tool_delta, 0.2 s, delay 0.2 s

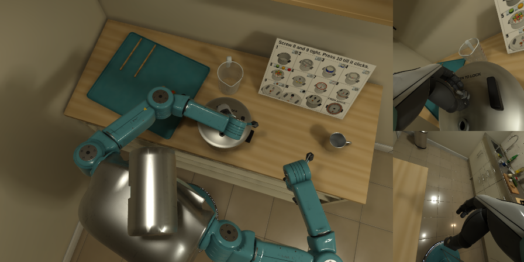R 303 1157 133, -16 95 25, 53 30 -79, 66, tips 15 7 124, 21 88 125, 4 88 125. L 62 1206 432, 0 100 0, 36 0 -93, 31, tips 15 -24 124, 23 -70 125, 7 -70 125. Base. Camera 1395, -5 95 30, 100 5 0

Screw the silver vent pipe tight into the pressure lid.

R500500500500500500499t499499500i500500500m500500500 L500501500500500500490t500496500i500506500m500506500 B500500500
